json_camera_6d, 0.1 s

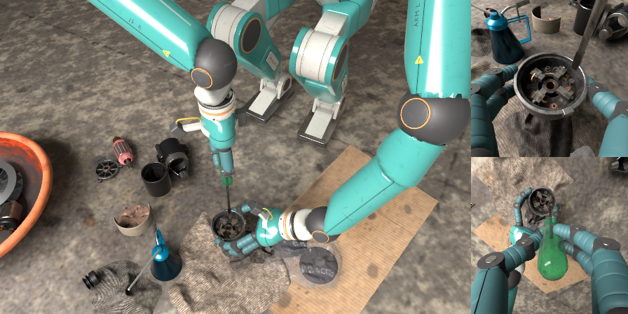R -21 14 700, 5 63 78, -24 -75 62, 13, tips 0 -15 145, 12 12 145, -12 18 146. L -14 166 850, -81 13 57, 30 -74 60, 72, tips 0 46 145, 12 -43 146, -12 -43 146. Camera 846, -4 -63 -78
{"right": {"position": [-0.021, 0.014, 0.700], "rotation": [-0.970, 0.218, -0.113, -0.240, -0.746, 0.621], "gripper": 0.013, "thumb": [0.000, -0.015, 0.145], "index": [0.012, 0.012, 0.145], "middle": [-0.012, 0.018, 0.146]}, "left": {"position": [-0.014, 0.166, 0.850], "rotation": [-0.499, -0.659, -0.562, 0.298, -0.740, 0.603], "gripper": 0.072, "thumb": [0.000, 0.046, 0.145], "index": [0.012, -0.043, 0.146], "middle": [-0.012, -0.043, 0.146]}}

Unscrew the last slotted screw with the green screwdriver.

{"right": {"position": [-0.021, 0.016, 0.698], "rotation": [-0.974, -0.137, 0.179, 0.219, -0.760, 0.612], "gripper": 0.000, "thumb": [0.000, 0.012, 0.131], "index": [0.012, -0.007, 0.136], "middle": [-0.012, -0.009, 0.134]}, "left": {"position": [-0.013, 0.166, 0.850], "rotation": [-0.505, -0.646, -0.573, 0.263, -0.747, 0.611], "gripper": 0.058, "thumb": [0.000, 0.012, 0.138], "index": [0.012, -0.014, 0.142], "middle": [-0.012, -0.015, 0.141]}}
